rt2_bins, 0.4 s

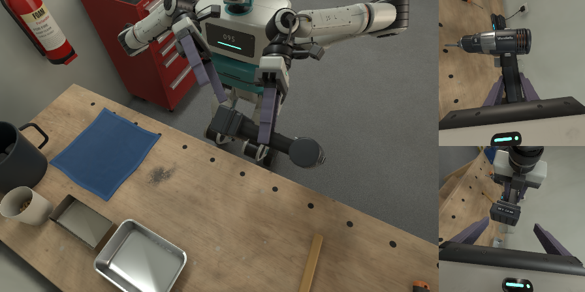R 514 160 351, 60 73 -32, 48 -1 87, 128. L 567 324 316, 82 26 -50, 53 -3 85, 42. Camera 883 420 804, -44 -31 -84, -49 87 -7

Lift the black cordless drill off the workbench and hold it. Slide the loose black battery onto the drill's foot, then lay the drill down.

0 124 124 130 128 128 128 0 138 125 107 150 153 84 192
